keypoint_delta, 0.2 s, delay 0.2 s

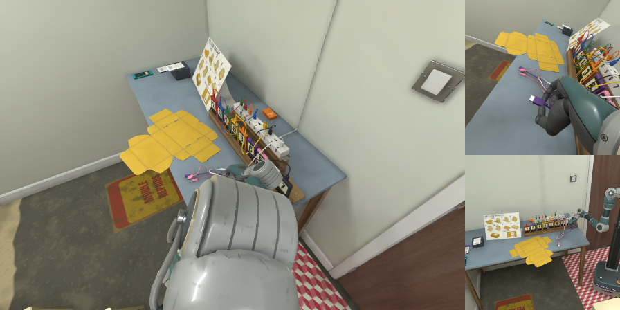R -10 682 438, -30 95 -9, -36 -3 93, 2, tips 17 34 106, 18 58 108, 6 45 63, -10 43 56, -22 42 51. Base. Head -85 49. Camera 1593, 0 75 66, 100 0 0

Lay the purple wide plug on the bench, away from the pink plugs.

R460570451515505508520506500t503520489i505479485m500500500r500500500l500500500 B500500500
